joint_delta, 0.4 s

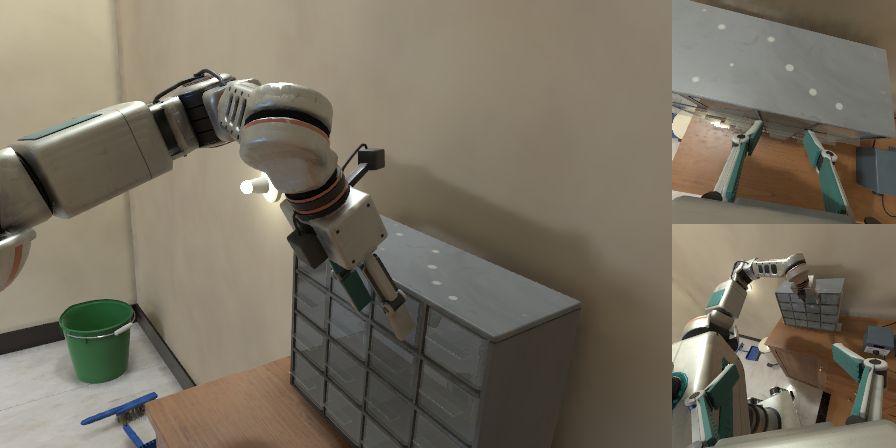R joints 97 34 -26 129 -99 103 0, 320 -61 266, 15 82 -55, 97 -22 -7, 144. L joints 124 51 -102 113 -144 125 59, 579 370 38, 37 37 -85, 71 -70 0, 70. Torso joints 241. Camera 613 -226 347, -15 94 -32, 98 17 5

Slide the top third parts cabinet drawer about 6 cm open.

L499501499498499497499480
